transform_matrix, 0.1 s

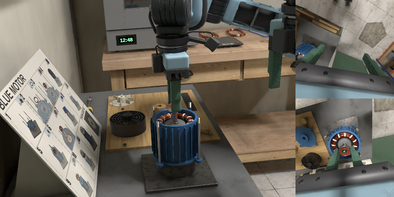R 583 -60 181, 0 0 -100, 20 98 0, 31. L 431 144 251, 0 0 -100, 0 100 0, 110. Base. Camera 837 624 479, -25 -90 -36, -95 29 -6
right matrix: -0.980 0.200 0.003 0.583 0.200 0.980 -0.002 -0.060 -0.003 -0.002 -1.000 0.181; gripper: 0.031
left matrix: -1.000 0.000 0.000 0.431 0.000 1.000 0.000 0.144 0.000 0.000 -1.000 0.251; gripper: 0.110
base: 0.000 0.000 0.000

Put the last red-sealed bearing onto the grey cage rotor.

right matrix: -0.980 0.201 0.002 0.583 0.201 0.980 -0.002 -0.060 -0.002 -0.002 -1.000 0.167; gripper: 0.026
left matrix: -1.000 0.000 0.000 0.430 0.000 1.000 0.000 0.144 0.000 0.000 -1.000 0.251
